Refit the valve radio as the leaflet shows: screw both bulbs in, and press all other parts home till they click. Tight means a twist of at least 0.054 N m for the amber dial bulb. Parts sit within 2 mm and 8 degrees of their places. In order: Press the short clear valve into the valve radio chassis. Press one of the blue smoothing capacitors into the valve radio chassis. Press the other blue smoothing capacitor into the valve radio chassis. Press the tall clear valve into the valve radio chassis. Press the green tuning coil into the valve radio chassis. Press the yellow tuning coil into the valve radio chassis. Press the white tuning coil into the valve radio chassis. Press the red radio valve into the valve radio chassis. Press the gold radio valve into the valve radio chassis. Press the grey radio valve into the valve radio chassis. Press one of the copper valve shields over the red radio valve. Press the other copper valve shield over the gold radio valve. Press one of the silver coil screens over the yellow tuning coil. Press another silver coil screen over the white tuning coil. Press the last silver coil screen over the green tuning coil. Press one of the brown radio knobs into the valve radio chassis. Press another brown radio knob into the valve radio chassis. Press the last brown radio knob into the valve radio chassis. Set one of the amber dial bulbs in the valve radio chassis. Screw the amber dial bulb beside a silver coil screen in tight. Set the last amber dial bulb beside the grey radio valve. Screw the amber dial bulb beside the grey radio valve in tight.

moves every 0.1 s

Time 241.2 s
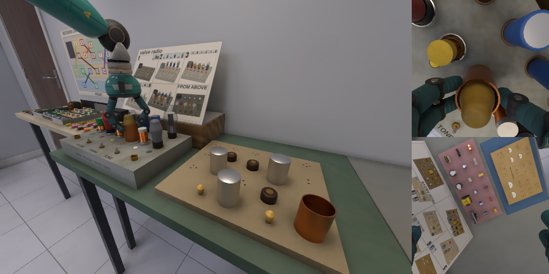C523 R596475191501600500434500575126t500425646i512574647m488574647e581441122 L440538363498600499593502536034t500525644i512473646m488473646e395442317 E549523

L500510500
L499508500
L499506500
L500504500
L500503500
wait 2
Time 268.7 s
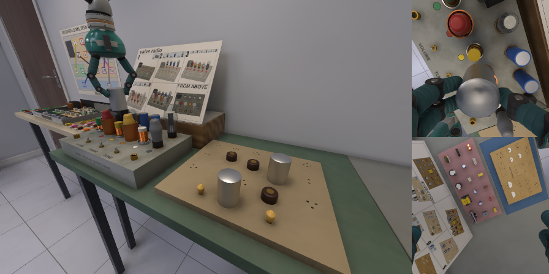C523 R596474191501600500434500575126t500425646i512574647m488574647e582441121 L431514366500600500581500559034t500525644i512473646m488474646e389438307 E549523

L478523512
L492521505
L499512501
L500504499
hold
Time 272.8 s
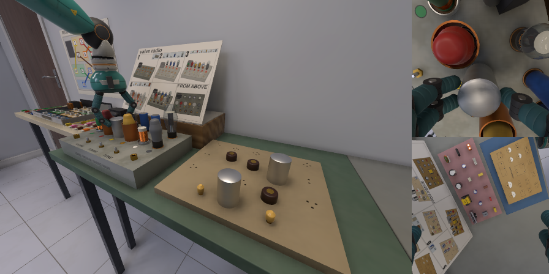C523 R596474191501600500434500575126t500425646i512574647m488574647e582441121 L427535369500600500581500559042t500529645i512470646m488471646e392441313 E549523

L502482499t500506500
L506474496i500497500m500496500
L512470491
L524473482i500498500
L536484473t500501501
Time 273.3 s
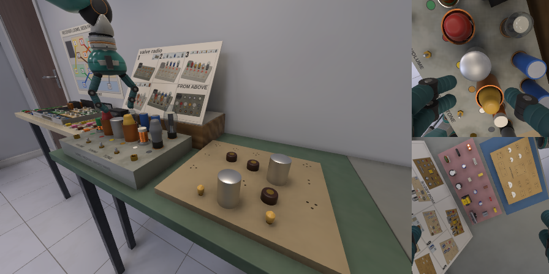C523 R596475191501600500434500575126t500425646i512574647m488574647e581441121 L431523366500600500581500559052t500535645i512466646m488466646e389439308 E549523

L543495468
L547502466
L547505466
L548506465
L547506466
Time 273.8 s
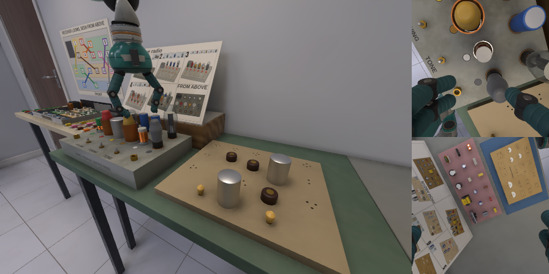C523 R596475191501600500434500575126t500425646i512574647m488574647e581441121 L458522346499600500581500559053t500536646i512466646m488465646e394441315 E549523

L547506466
L547506465
L547506465
L547505466e541517529
L547506466e547515528
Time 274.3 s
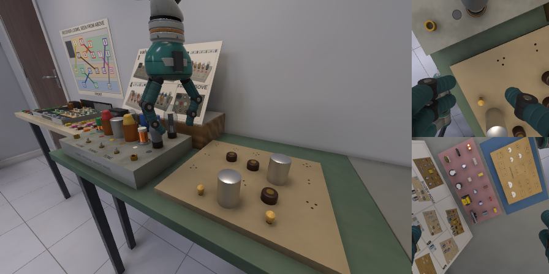C523 R596474191501600500434500575126t500425646i512574647m488574647e582441121 L484525327499600500581500559053t500536646i512466646m488465646e412449331 E549523

L547507465
L546509466
L541515470
L534519475
L521520484
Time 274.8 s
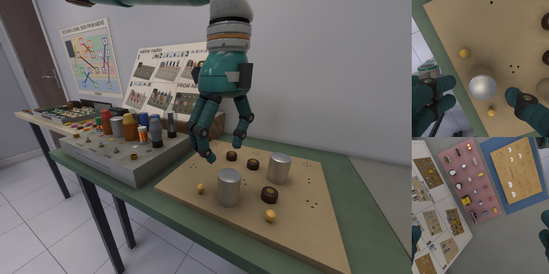C523 R596474191501600500434500575126t500425646i512574647m488574647e582441121 L508532310499600500581501559053t500536646i512466646m488465646e441460341 E549523

L508518493
L502511499500500499500
L500504500
hold
hold
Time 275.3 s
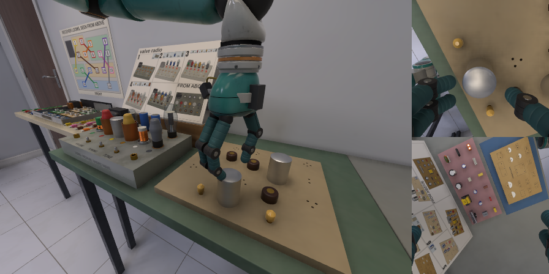C523 R596474191501600500434500575126t500425646i512574647m488574647e582441121 L510537308500600500581500559053t500536646i512466646m488465646e445463342 E549523

L500503501
L500506501
L500509501
L500512501t500498500i500502501m500502501
L500513501t500495499i500503500m500503500
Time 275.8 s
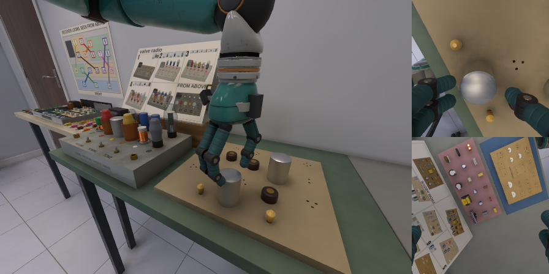C523 R596474191501600500434500575126t500425646i512574647m488574647e582441121 L510541309500600500581500559053t500536646i512466646m488465646e445465342 E549523

L499512500t500497500i500503500m500503500
L499510500t500494499i500504499m500504499e501501500
L500507500t500486497i500511498m500511498
Lt500497500i500503500m500503500
L500501500t500503501i500499501m500499501
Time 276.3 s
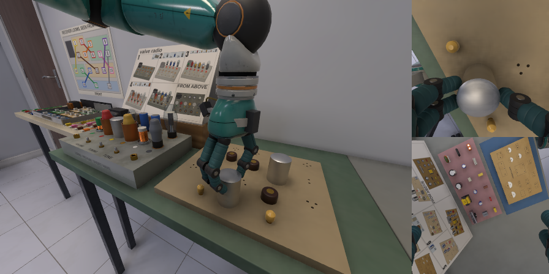C523 R596474191501600500434500575126t500425646i512574647m488574647e582441121 L510545309500600500581500559038t500527644i512472646m488472646e446467342 E549523

Lt500497500i500502500m500502500
Lt500482495i500513497m500513497
Lt500470488i500523493m500523493
Lt500468485i500525491m500525491
L500500500t500468485i500527491m500526491
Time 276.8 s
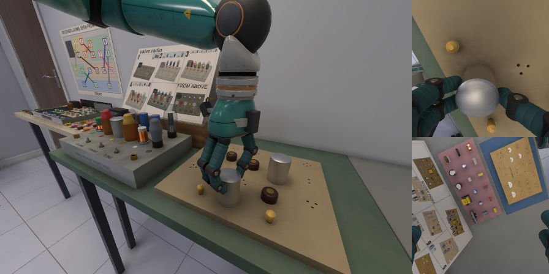C523 R596474191501600500434500575126t500425646i512574647m488574647e582441121 L510546309500600500581500559034t500524644i512473646m488473646e446467342 E549523

Lt500469486
hold
Lm500526491
hold
L500498500
L499489501
L496478504
L486468511
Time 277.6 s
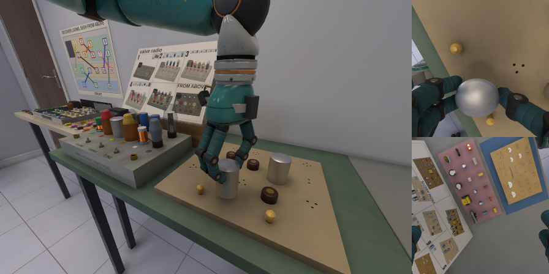C523 R596474191501600500434500575126t500425646i512574647m488574647e582441121 L509541310500600500581500559034t500524644i512473646m488473646e444464342 E549523

L475462519
L466465527
L461471532
L459475534
L458477535
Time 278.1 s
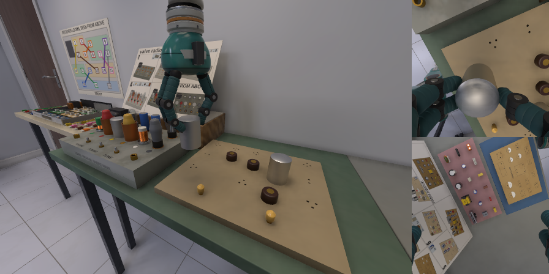C523 R596474191501600500434500575126t500425646i512574647m488574647e582441121 L491523325500600500581500559034t500524644i512473646m488473646e417450334 E549523

L457478535
L456478535
L456478536
L457480536
L459486534
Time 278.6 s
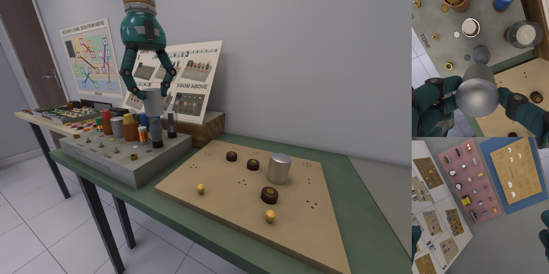C523 R596474191501600500434500575126t500425646i512574647m488574647e582441121 L464510346501600500581500559034t500524644i512473646m488473646e397441318 E549523

L461495532e485497484
L470510525
L480523518
L489526509
L497520503
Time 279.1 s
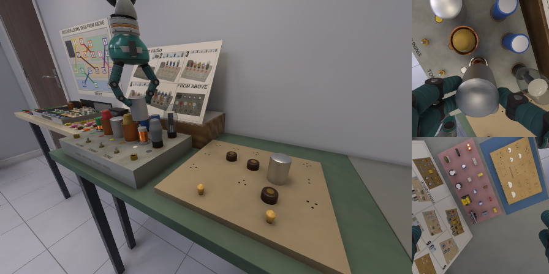C523 R596474191501600500434500575126t500425646i512574647m488574647e582441121 L452517356500600499581500559034t500524644i512473646m488473646e393441313 E549523

L500511500
hold
hold
hold
L500503500500500501500
L500506500
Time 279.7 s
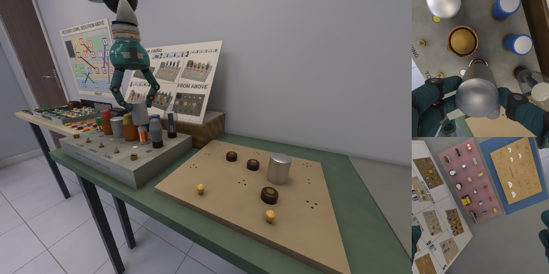C523 R596474191501600500434500575126t500425646i512574647m488574647e582441121 L452521356500600500581500559034t500524644i512473646m488473646e393441314 E549523

L500509500500500501500
L500512499500500501500
L500518499
L500522500
L500521501
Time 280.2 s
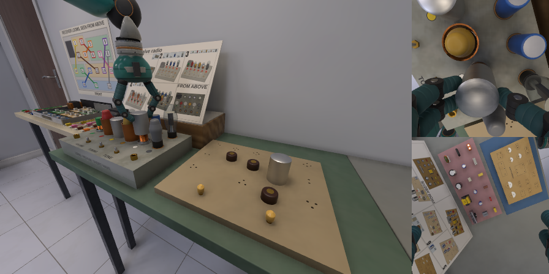C523 R596474191501600500434500575126t500425646i512574647m488574647e582441121 L452529356498600500581501559034t500524644i512473646m488473646e395442316 E549523

L500517501
L500513500
L500510499
L500508500
L500507500
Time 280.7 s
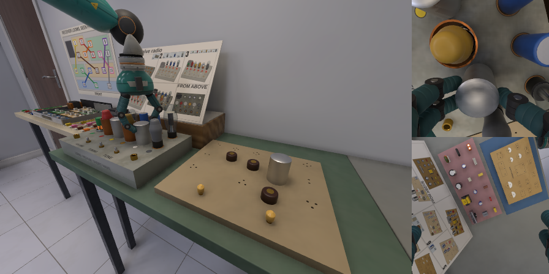C523 R596474191501600500434500575126t500425646i512574647m488574647e582441121 L452536356499600500581501559034t500524644i512473646m488473646e397444319 E549523

L500508500
L500510500
L500511500
L500511500
L499509500
L499508500
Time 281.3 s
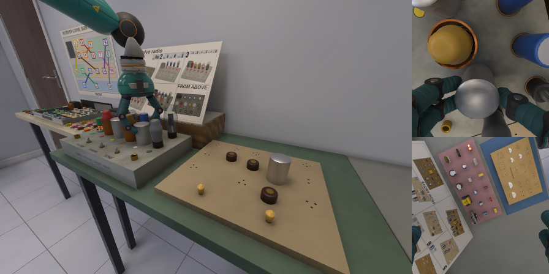C523 R596475191501600500434500575126t500425646i512574647m488574647e582441122 L452537356498600500581501559034t500524644i512473646m488473645e397444319 E549523

L500506500
L500503500
hold
hold
hold
L500501500
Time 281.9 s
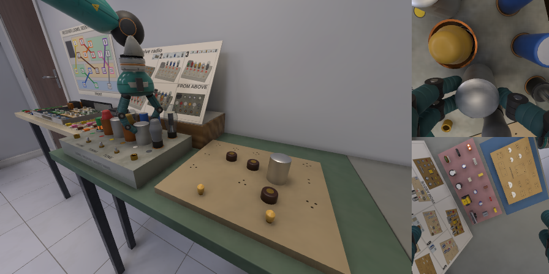C523 R596474191501600500434500575126t500425646i512574647m488574647e582441121 L452536356498600500581501559034t500524644i512473646m488473646e397444319 E549523

L500498500
L500498500
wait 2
Lt500476490i500520494m500520494
L500499500t500491498i500507499m500507499
L499499500t500501500i500499500m500499500
Lt500502500i500498500m500498500
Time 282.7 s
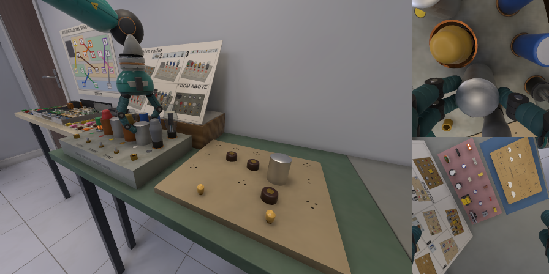C523 R596474191501600500434500575126t500425646i512574647m488574647e582441121 L452536356498600500581501559036t500525645i512472646m488472646e397443318 E549523

L499499499t500503500i500497500m500497500
L499497499t500503500i500496500m500496500
L500490500t500507500i500496500m500495500
L502482500m500497500
L507474498t500506500i500497500m500497500
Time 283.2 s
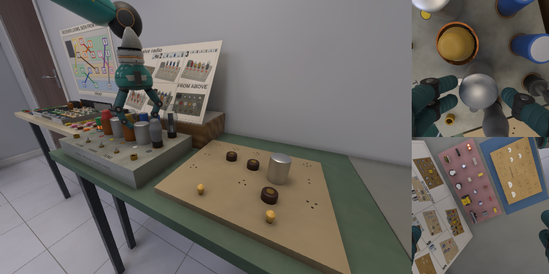C523 R596474191501600500434500575126t500425646i512574647m488574647e582441121 L452531356499600500581501559049t500533645i512467646m488467646e396442317 E549523

L515469495500501500500
L530476489
L545487484499502500500
L553499481499503500500
L556506480500504500500
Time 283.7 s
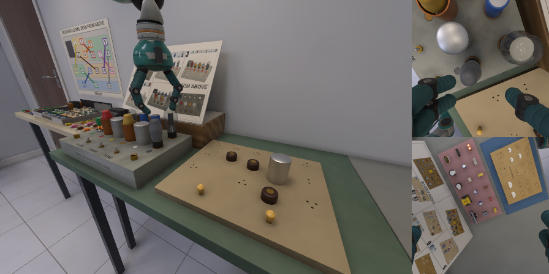C523 R596474191501600500434500575126t500425646i512574647m488574647e582441121 L468521350499600500582501557053t500536645i512466646m488466646e403445324 E549523

L556508479500504500500e541515529
Re500500500 L556508480500504499500e545513526
L557508480500504499500
L556512479500504500500
L557507481501503499500
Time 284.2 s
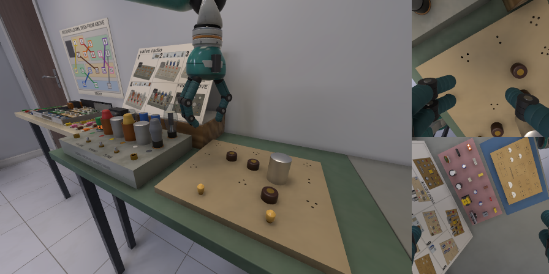C523 R596474191501600500434500575126t500425646i512574647m488574647e582441121 L502526338499600500587501550053t500536645i512466646m488466646e428454338 E549523

L556509479500503499500
L555510479500504499500e554512506
L555510480500504499500
L552512482
L544513484500501499500
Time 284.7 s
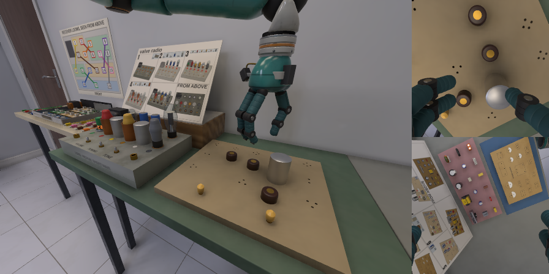C523 R596474191501600500434500575126t500425646i512574647m488574647e582441121 L532531327499600500589501545053t500536645i512466646m488466646e460462341 E549523

L529515489500501499500
L515514495
L505509498
L501503500
hold
